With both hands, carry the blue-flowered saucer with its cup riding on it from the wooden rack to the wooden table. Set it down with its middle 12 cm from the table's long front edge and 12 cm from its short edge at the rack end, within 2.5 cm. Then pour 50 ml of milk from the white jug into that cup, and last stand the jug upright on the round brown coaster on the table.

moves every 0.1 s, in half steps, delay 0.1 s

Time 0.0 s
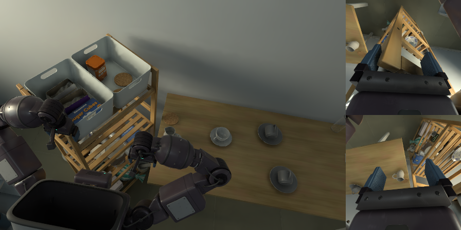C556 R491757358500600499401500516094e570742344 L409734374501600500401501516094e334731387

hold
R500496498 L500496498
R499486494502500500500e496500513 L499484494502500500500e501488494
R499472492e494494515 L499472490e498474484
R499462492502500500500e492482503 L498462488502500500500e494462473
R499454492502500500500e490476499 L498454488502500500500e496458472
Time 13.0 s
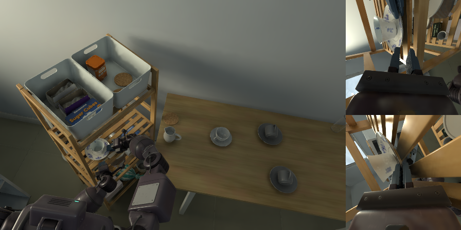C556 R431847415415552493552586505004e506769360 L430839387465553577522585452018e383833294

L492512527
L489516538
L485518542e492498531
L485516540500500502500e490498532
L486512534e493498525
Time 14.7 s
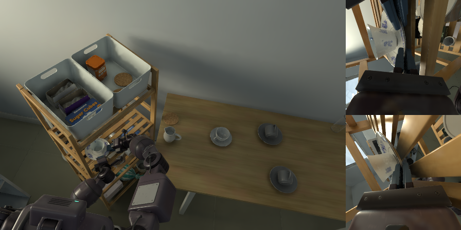C556 R432847415415552493552586504004e506769360 L425846400464553577522585452005e381832304

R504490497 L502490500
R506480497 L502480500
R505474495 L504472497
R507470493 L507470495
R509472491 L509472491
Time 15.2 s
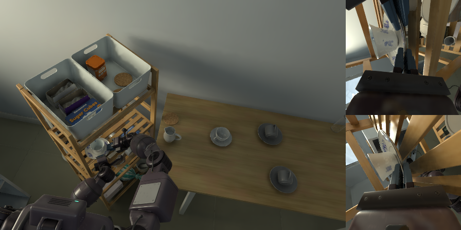C556 R433843414415553493553585505008e509765361 L425841400464553577522585452007e382832304

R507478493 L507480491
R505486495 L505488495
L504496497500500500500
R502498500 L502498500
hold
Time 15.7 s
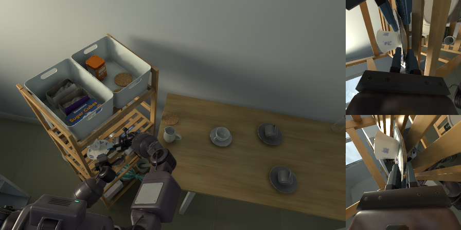C556 R434838413415553493553585505015e514760361 L427837399464553577522585452014e384832303

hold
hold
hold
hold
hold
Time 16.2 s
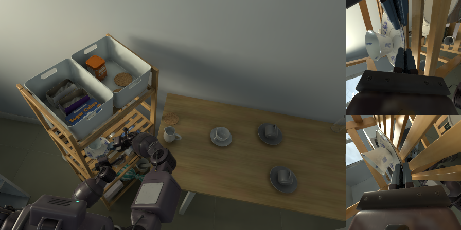C556 R434838413415553493552585504004e514760361 L427837399464553577523585452005e384832303

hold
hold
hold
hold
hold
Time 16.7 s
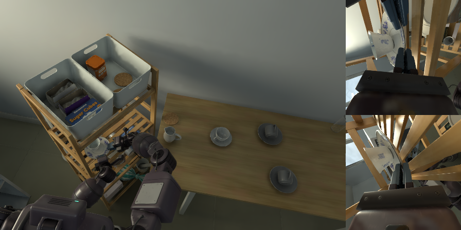C556 R434838413415552493552585503004e514760361 L427837399464553577523585452004e384832303

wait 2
R505498495 L504496499500502502500
R511494494502502498500 L508492499500506502500
R519488491502506498500 L514486496500510502500e491500507
R527486488502510500500 L520484495500514502500
R535484487502514500500 L526482495500518502500
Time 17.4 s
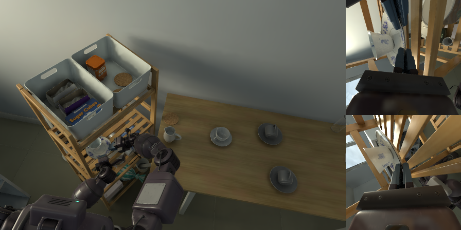C556 R437836412415553497553585501004e518758361 L429835398468553579521585451004e383832303

R542482484502518500500e558472484 L529480494500524502500
R548482482502522498500 L534480496500528502500
R552482481502524498500 L538480495500530502500
R556484478502526500500 L542482494500532502500
R556484478502528500500 L542484496500532502500e483498520
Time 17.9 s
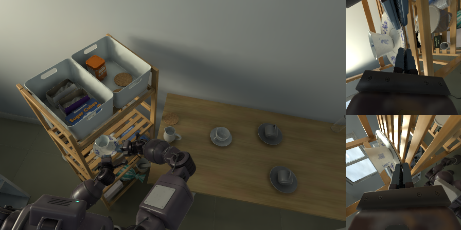C556 R449832408417553517551585489004e535753355 L438830396487553584509585448004e381832304

R555488476502528498500 L542486496500532502500e481498525
R555488476500526498500 L544486496500532502500e487496524
R559490476500526500500 L548488496500532502500e489496524
R561490474502526500500 L550490497500532502500e492494527
R563494473502528498500 L552492497500532502500e494494529
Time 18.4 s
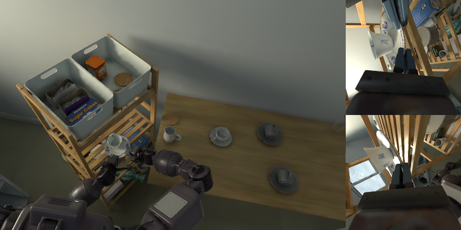C556 R465828402425552541546585474004e554754341 L451827394512553584493585447004e377831309

R563496471500526498500 L554494495500532502500e496492531
R568498469500526498500 L562496494502532502500e503490534
R572500466502526498500 L565498491502532502500e507488535
R574500464502526498500 L569498491500532502500e511488537
R574498464500526498500 L569498491500532502500e513486539
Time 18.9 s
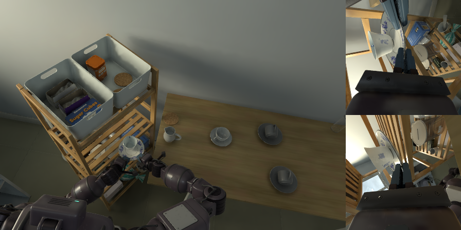C556 R483827394441553561537585462004e569762320 L467826392536553577478585452004e377829317

R574498462500526498500 L571498489502532502500e515484540
R572498462500526498500 L571496489502532502500e518482542
R572498462500526498500 L571498489502532502500e520480544
R570500462500526498500 L571498489502532502500e522478545
R569502460500528498500 L569500489502530502500e524476545
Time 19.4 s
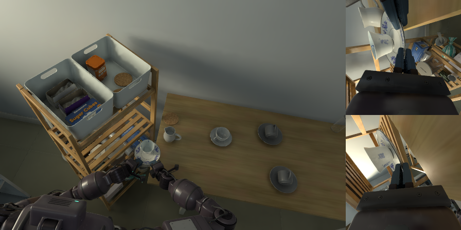C556 R503826386461553575524585453004e578767297 L486825388558553563465585461004e382825327

R567502461500528498500 L571500489502530502500
R568504463500526498500 L571504490502530502500
R566508465500526498500 L569508491502530502500
R560512466500524498500 L566512493502528502500
R552516469499520496500e505494463 L558516494502524502500e530466540
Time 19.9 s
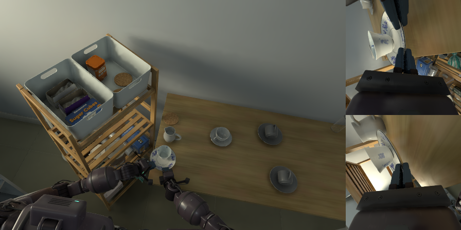C556 R521827377484552584509585449004e581769279 L506826384573552543456585472004e389818338

R541524474497516496500 L546522496502520502500
R532530480498512498500 L534528499503514504500
R520528485498506498500 L522526499503508504500
R513524488 L510522503502504502500
R505520493 L503518506e503492508
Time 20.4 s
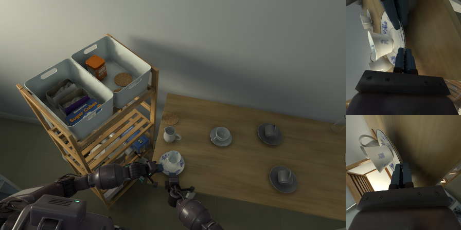C556 R530834372496552585502585448004e580772272 L516832382579552532452585479004e396812344

R501516494498498498500 L499514506e500490512
R501510494 L499510504
R501510494
hold
hold
R500506498496498501510 L501504504501500504510
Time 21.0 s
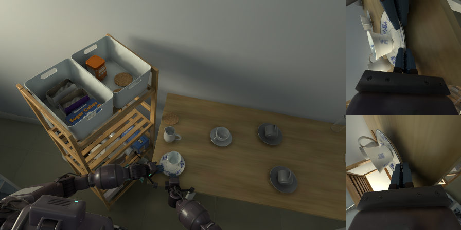C556 R530835372497552585502586448004e580773271 L516833382579551532453586480004e396811345

R500502500 L501500504
R500498500 L503498504
R500496500498498498500 L502496502
R501496492 L492494497
R502492484 L481492492
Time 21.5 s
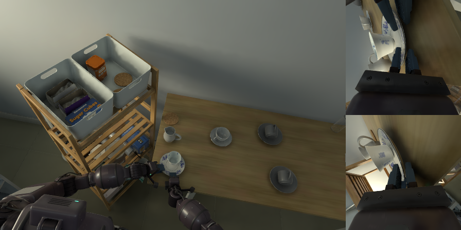C556 R530834372496553585503585447014e580772272 L517833382579552533451585480014e396811346

R501488474 L474490489
R500484470 L472486488
R507480479501494496500 L475486491500498500500
R513474494505488489500 L481488494
R517470510508482483500 L487492496500496500500
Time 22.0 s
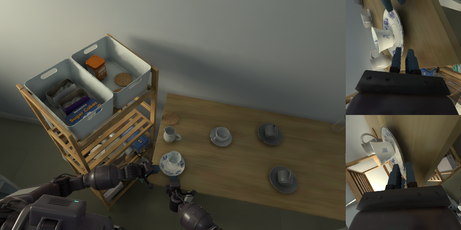C556 R531830366495552585507585448014e582766267 L510830379578552533451585480014e390813345

R519470518509476479500 L492494497500494500500
R517474520509474477500 L494494497500492500500e499506492
R515478518509474477500 L494496499500492500500
R512482517509474477500 L492496499500492500500
R510484513509474475500 L494496499500492500500
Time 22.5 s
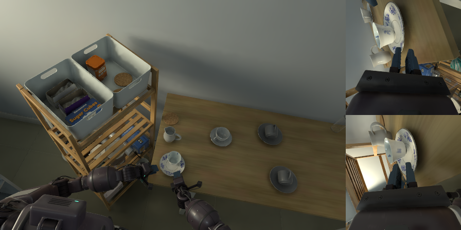C556 R536823371486547587535585460014e584758268 L507828379576553538453585477014e388815343

R506490511509474475500 L494496499500492500500
R503492510509474477500 L492494499500492500500
R503492508509476477500 L492494497500492500500
R503494508509476477500 L492494497500492500500
R501496506509474477500 L492496497500492500500
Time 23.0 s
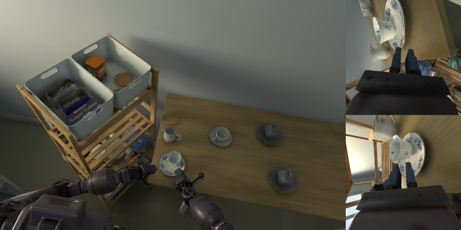C556 R537820373475544586561576479014e585754269 L505827378573553544455585473014e388818339

R501498506509474477540 L492494497500492500500
R503498506509474477540 L492494497500492500500
R501498504509474475540 L492494499500490500500
R501496504509476475540 L490494499500490500500
R501494504509476477540 L490494497500490500500
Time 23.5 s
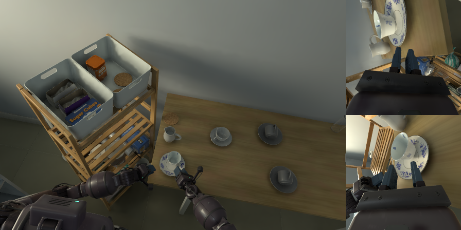C556 R537819375464543583580561503041e585755268 L503825378569553549457585470014e389820335

R503494506509476477540 L490496497500490500500
R507492505509474477531 L490494497500490500536
R507490505507474475500 L490492497500490500500
R507488507507476475500 L487494496500490500500
R508486511509476477500 L487494496500488500500
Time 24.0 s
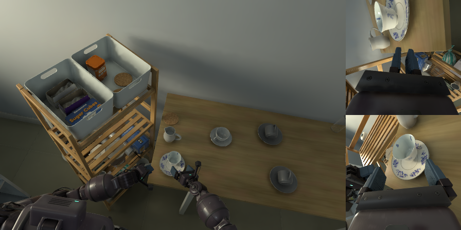C556 R538817376455546577588540527094e584758267 L500823377564553555460585465019e389822330

R510486511509474477500 L488492498500488500500e501506490
R511484511507474475500e499510504 L488492498500488500500
R510484515507476475500e499504510 L486494498500488500500
R508486517507476477500 L483492496500488500500
R506490517507476477500 L485492494502488500500
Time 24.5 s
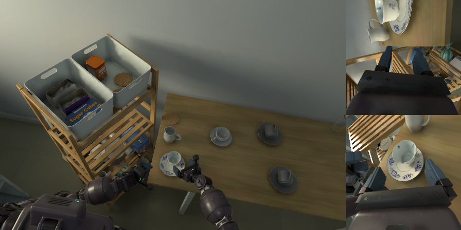C556 R541812380449552568584514552094e584760269 L495821376557553563465585461050e390824325

R502498518505478479500 L487494496500488500500
R498504516504482483500 L488494498500488500500
R496506513502488488500 L490494499500492500500
R495508507503492492500 L494498497500496500500
R496506503 L498500498500498500500
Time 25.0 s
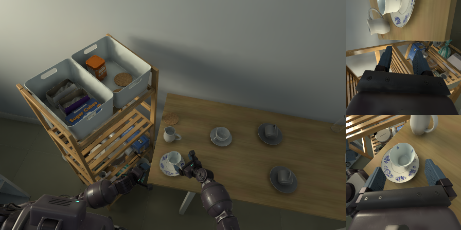C556 R541813384447557563576500564094e583762273 L492820375552553567468585458050e390826322

hold
hold
R495504505
R487510512
R477518521498502500500
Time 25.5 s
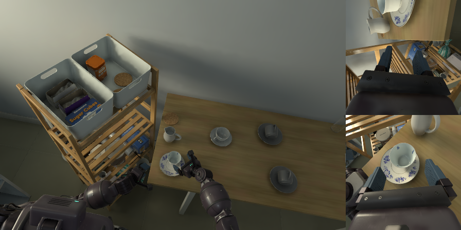C556 R540814385447557562576499565094e583763274 L492820375551553568468585458050e390826321

R470528530
R466532535
R469534536
R476528529
R481520523500500500497
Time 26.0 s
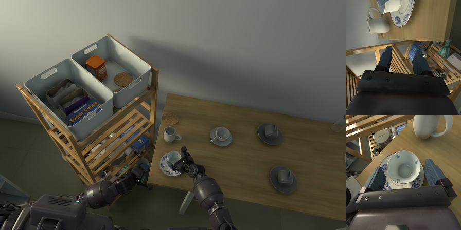C556 R531822394447557562576500565094e579771285 L492820375551553568468585458050e391826321

R486514516
R489510511
R495508505
R500502502500500500497
R500500500
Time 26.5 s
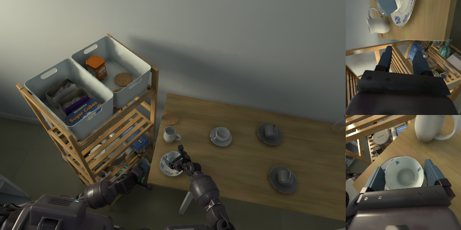C556 R529825397447557562576500565088e578773288 L492820375551553568468585458050e391826321

R500500500500500500497
hold
R500500500500500500497
hold
R500500500500500500497
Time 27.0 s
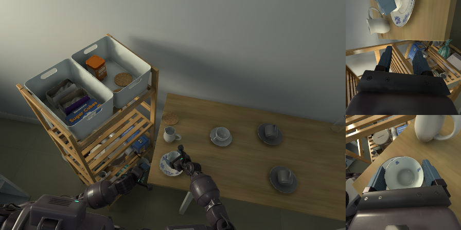C556 R529825397447557562576500565082e578773288 L492820375551553568468585458050e391826321

hold
R500498500500500500497
R500498498
R499496496
R499494490500500500497
R496496482
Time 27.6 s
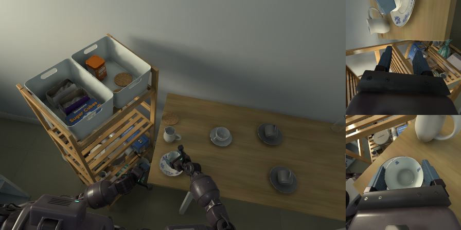C556 R528824396447557562576500565079e578772287 L492820375551553568468585458050e391826321

R493500481
R494502483
R494502487
R497504492
R499504496
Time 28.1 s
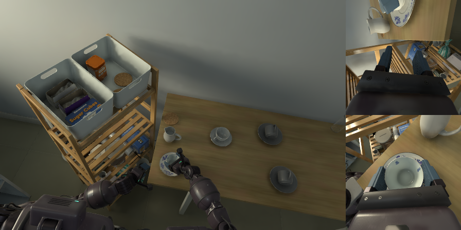C556 R527824392447557562576500565079e579771285 L492820375551553568468585458050e391826321

hold
R500502500
hold
hold
R500500500500500500515
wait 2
R500498500
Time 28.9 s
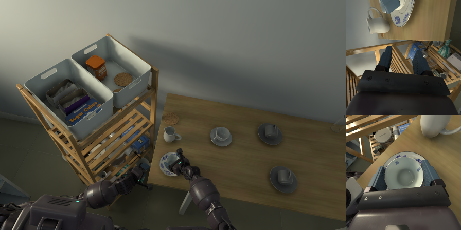C556 R527825392447557562576500565086e579771285 L492820375551553568468585458050e391826321

R502488500
R504478497
R503464496
R506454497
R520448515498492498500
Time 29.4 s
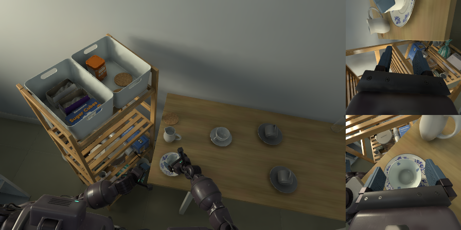C556 R528819391447557562576500565094e580768284 L492820375551553568468585458050e391826321

R535454538496482497500
R547474562495474495500
R552494576495468495460
R553502580495466495460
R550504576495468495460
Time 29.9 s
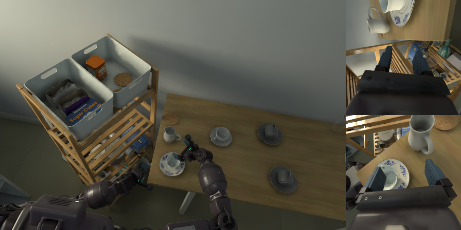C556 R539811405437562548560500580094e578769295 L492820375551553568468585458050e391826321

R545506567495472495500
R540504557495476495500
R530504542495484495470
R518504526497490496500
R510502511500494498500
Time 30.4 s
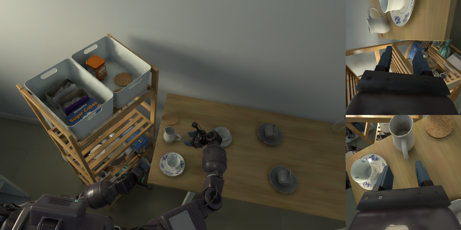C556 R549812421431566531541501591054e565770321 L492820375551553568468585458050e391826321

R504502503500498498500
hold
R500500500
hold
hold
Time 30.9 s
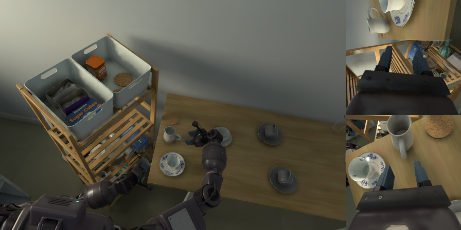C556 R550812422431566529539500592050e563769324 L492820375551553568468585458050e391826321

R494506503
R487512508
R476520513
R466526519
R458534520
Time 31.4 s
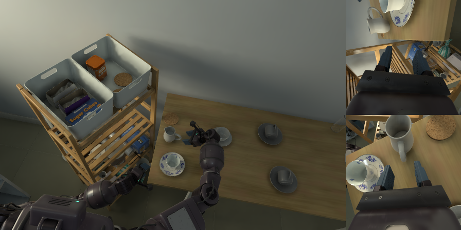C556 R545816425431566529539500592050e560772327 L492820375551553568468585458050e391826321

R458536520
R466532517
R475524511500500500460
R483518506500502500460
R487512506502500500460
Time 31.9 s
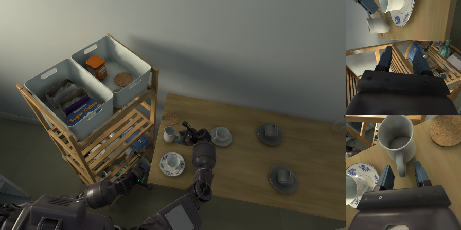C556 R537823428431566529540501592050e556775330 L492820375551553568468585458050e391826321

R494506503
R498502500500500500500
R500500500500500500466
hold
hold
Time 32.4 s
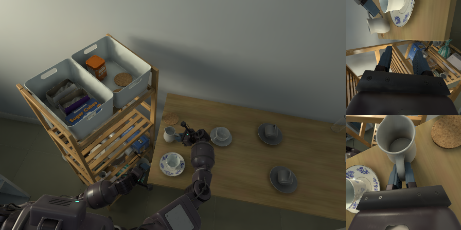C556 R536825429431566530539500592012e554776331 L492820375551553568468585458050e391826321

hold
hold
hold
R500490500
R502476500
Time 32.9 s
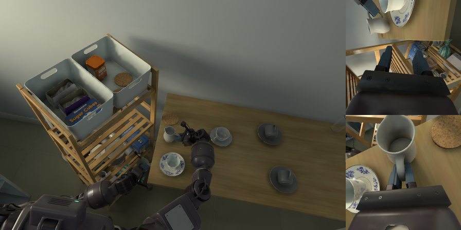C556 R536825429431566529539500592012e554776331 L492820375551553568468585458050e391826321

R505458493500494498500
R510448483497490496500
R529454458497486492500
R550470433496484488500
R562476419494486485500
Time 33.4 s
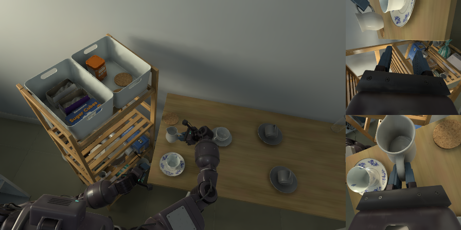C556 R541814422433571522532500595012e560770328 L492820375551553568468585458050e391826321

R564472417494488483500
R562468417495488480500
R562464417495488478500
R560458419495490476500
R554456422494490473500
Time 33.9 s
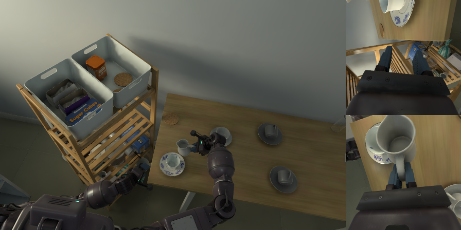C556 R557806400447584512520499598012e575760310 L492820375551553568468585458050e391826321

R542458434494490471500
R530464450494490471500
R514474470494492473500
R504482483497494478500
R497490494498494484500
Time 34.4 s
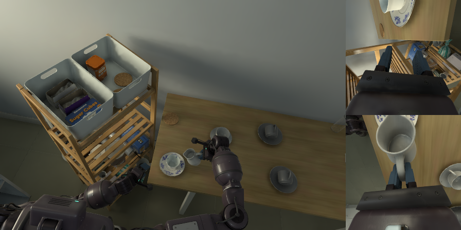C556 R565798386471596504512500599012e582747298 L492820375551553568468585458050e391826321

R496494499499496490500
hold
hold
hold
hold
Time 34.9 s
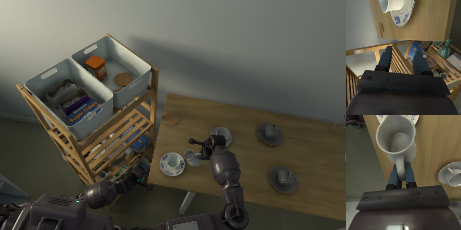C556 R565797386477597502510500600012e582745298 L492820375551553568468585458050e391826321

hold
hold
hold
hold
hold
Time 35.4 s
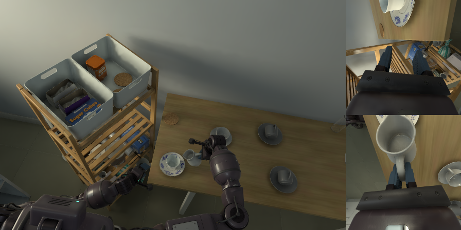C556 R565797386477597502510500600012e582745298 L492820375551553568468585458050e391826321

hold
hold
hold
hold
R492500499499500492500
